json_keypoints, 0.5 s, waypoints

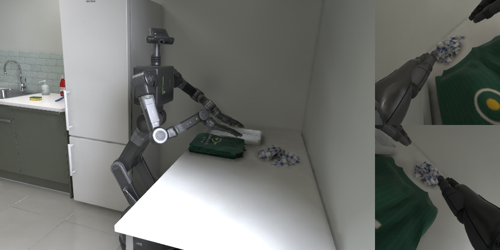R 477 -13 914, 26 8 -96, 92 28 27, 30, tips 55 104 74, 26 144 97, 4 154 102, -17 145 97, -40 123 85. L 464 200 917, 26 -2 -96, -96 7 -27, 30, tips 55 -104 74, 27 -144 97, 4 -153 102, -18 -145 97, -39 -121 88. Base. Camera 726 -1635 1450, -28 92 -26, 95 30 4
{"right": {"points": [445.9, -22.4, 1029.4, 454.3, -19.7, 907.1, 500.2, -5.7, 920.8], "thumb": [55.0, 103.7, 73.9], "index": [26.5, 143.7, 96.6], "middle": [4.0, 153.5, 102.2], "ring": [-17.3, 145.0, 97.4], "little": [-39.8, 122.9, 84.9]}, "left": {"points": [432.3, 203.0, 1033.1, 440.2, 202.1, 910.8, 487.9, 198.5, 924.0], "thumb": [55.4, -103.8, 74.2], "index": [26.9, -143.6, 97.1], "middle": [4.3, -153.3, 102.1], "ring": [-17.6, -144.8, 97.5], "little": [-39.2, -120.8, 88.0]}, "base": [0.0, 0.0, 0.000]}

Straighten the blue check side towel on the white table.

{"right": {"points": [551.8, -67.8, 1066.3, 543.7, -69.7, 944.0, 591.9, -57.3, 950.9], "thumb": [55.9, 103.9, 74.0], "index": [26.4, 143.7, 96.6], "ring": [-17.2, 145.1, 97.3], "little": [-39.8, 122.8, 85.0]}, "left": {"points": [563.3, 191.4, 1065.0, 555.5, 191.8, 942.7, 604.9, 191.0, 949.8], "thumb": [55.4, -103.4, 74.8], "middle": [4.3, -153.4, 102.0], "ring": [-17.3, -145.1, 97.1], "little": [-39.4, -122.1, 85.9]}}
